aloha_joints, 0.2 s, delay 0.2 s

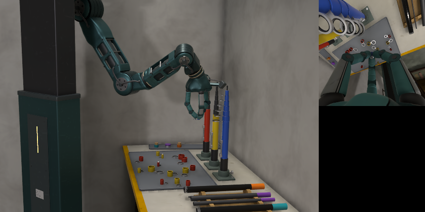R joints 80 28 96 40 -101 130, 232 -438 253, 5 0 -100, -97 24 -5, 5, tips 0 -11 151, 10 6 151, -9 5 152. Torso joints 734. Base. Camera -1062 -1232 548, 79 59 -17, 61 -80 1
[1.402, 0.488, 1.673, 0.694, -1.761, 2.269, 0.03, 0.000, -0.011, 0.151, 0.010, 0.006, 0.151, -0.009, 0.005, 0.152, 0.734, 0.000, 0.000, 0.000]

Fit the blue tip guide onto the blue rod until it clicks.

[1.334, 0.812, 1.510, 0.775, -1.952, 2.316, 0.00, 0.000, -0.005, 0.148, 0.001, 0.000, 0.146, 0.001, 0.000, 0.146, 0.734, 0.000, 0.000, 0.000]
